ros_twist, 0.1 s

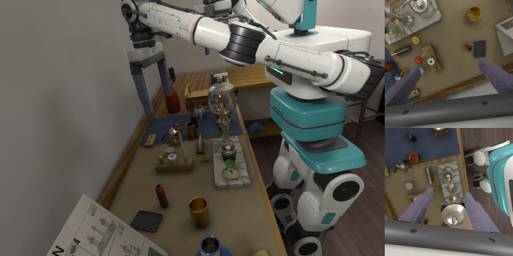R 323 -149 1265, 0 1 -100, -88 47 0, 70. L 563 76 1189, 0 1 -100, 41 91 1, 128. Base. Camera 477 752 1430, 0 -88 -47, -98 9 -16

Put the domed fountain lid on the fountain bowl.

right_twist: {linear: {x: -0.002, y: -0.019, z: 0.003}, angular: {x: -0.01, y: -0.04, z: 0.00}}
right_gripper: {position: 0.099}
left_twist: {linear: {x: 0.000, y: 0.000, z: 0.000}, angular: {x: 0.00, y: 0.00, z: 0.00}}
left_gripper: {position: 0.128}
cmd_vel: {linear: {x: 0.000, y: 0.000}, angular: {z: 0.00}}
